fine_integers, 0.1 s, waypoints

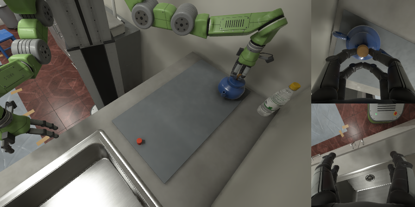R 430 -309 85, 0 0 -100, 0 100 0, 126, tips 18 -74 147, 18 74 147, -18 74 147, -18 -74 147. L 480 604 143, 1 2 -100, 65 -76 0, 21, tips 20 17 146, 18 -20 146, -18 -5 140, -18 5 140. Base. Camera 790 4 652, -49 27 -83, 40 91 5
42981,-30864,8517,2,-31401,-17,12610,1848,-7384,14667,1842,7367,14673,-1842,7366,14673,-1842,-7366,14673,48030,60415,14265,-29379,-10789,-282,2081,1952,1723,14555,1842,-1958,14570,-1842,-498,14039,-1842,492,14040,0,0,0

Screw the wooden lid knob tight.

43065,-30712,8532,3,-31403,-5,12610,1848,-7381,14668,1842,7362,14675,-1842,7362,14675,-1842,-7362,14674,47759,60093,14438,-29466,-10768,-9,2465,1957,1939,14600,1842,-2189,14635,-1842,-714,14119,-1842,707,14119,0,-9,-5
